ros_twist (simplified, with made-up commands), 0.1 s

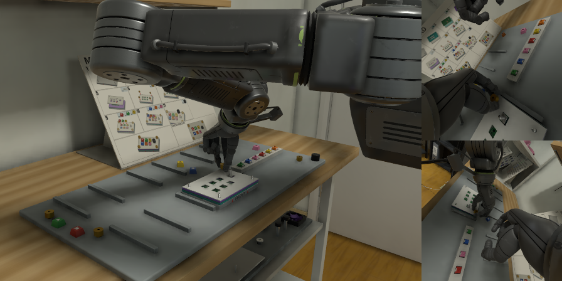R 442 -127 139, 0 0 -100, 34 94 0, 11, tips 15 23 90, 14 56 91, 6 36 62, -8 34 55, -18 33 50. L 430 -5 49, 0 0 -100, -90 43 0, 11, tips 8 -25 105, 24 -45 106, 8 -53 106, -8 -35 53, -18 -34 48. Base. Camera -41 673 361, 58 -76 -30, -79 -61 3

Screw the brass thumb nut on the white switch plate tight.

right_twist: {linear: {x: 0.000, y: 0.000, z: 0.000}, angular: {x: 0.00, y: 0.00, z: 0.00}}
right_gripper: {position: 0.011}
right_thumb: {thumb_x: 0.000, thumb_y: 0.000, thumb_z: 0.000}
right_index: {index_x: 0.000, index_y: 0.000, index_z: 0.000}
right_middle: {middle_x: 0.000, middle_y: 0.000, middle_z: 0.000}
right_ring: {ring_x: 0.000, ring_y: 0.000, ring_z: 0.000}
right_little: {little_x: 0.000, little_y: 0.000, little_z: 0.000}
left_twist: {linear: {x: 0.000, y: 0.000, z: 0.000}, angular: {x: 0.00, y: 0.00, z: 0.00}}
left_gripper: {position: 0.017}
left_thumb: {thumb_x: 0.036, thumb_y: 0.008, thumb_z: -0.001}
left_index: {index_x: -0.024, index_y: -0.019, index_z: 0.000}
left_middle: {middle_x: -0.033, middle_y: 0.007, middle_z: 0.007}
left_ring: {ring_x: 0.000, ring_y: 0.000, ring_z: 0.000}
left_little: {little_x: 0.000, little_y: 0.000, little_z: 0.000}
cmd_vel: {linear: {x: 0.000, y: 0.000}, angular: {z: 0.00}}
